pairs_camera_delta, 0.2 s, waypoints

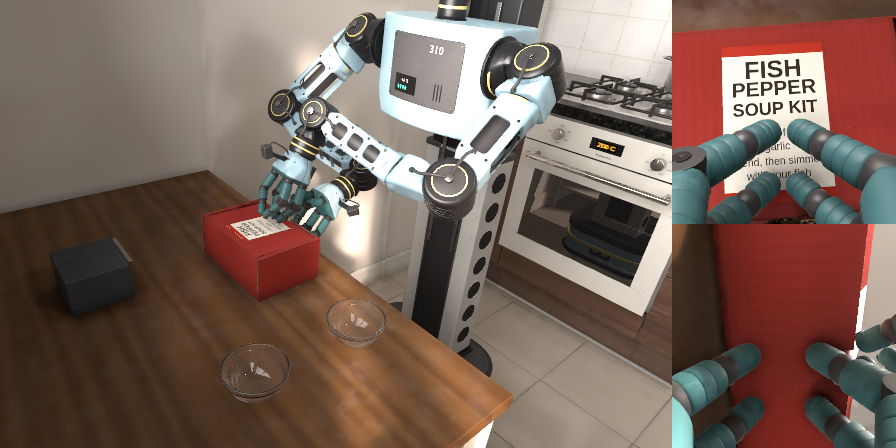R -94 6 1084, -72 58 -37, -23 -71 -67, 26, tips 18 -21 132, 19 21 131, -19 21 131, -19 -20 131. L -134 -24 1016, -46 88 14, -58 -42 70, 3, tips 19 9 131, 19 -10 131, -19 -10 131, -19 9 131. Base. Camera 588, 6 -88 -48

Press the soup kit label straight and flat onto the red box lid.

R: rotation rx=+0.2 ry=+0.1 rz=-0.1 thumb thumb_x=+0 thumb_y=+1 thumb_z=-1 index index_x=+0 index_y=+0 index_z=-1 middle middle_x=+0 middle_y=+0 middle_z=+0 ring ring_x=+0 ring_y=+0 ring_z=-1 | L: position x=+1 y=+4 z=+3 rotation rx=+0.1 ry=+0.2 rz=-0.2 grip=+1 thumb thumb_x=+0 thumb_y=+0 thumb_z=+0 index index_x=+0 index_y=+0 index_z=+0 middle middle_x=+0 middle_y=-4 middle_z=+2 ring ring_x=+0 ring_y=+4 ring_z=+2 | base forward=+0 left=+0 turn_left=+0.0
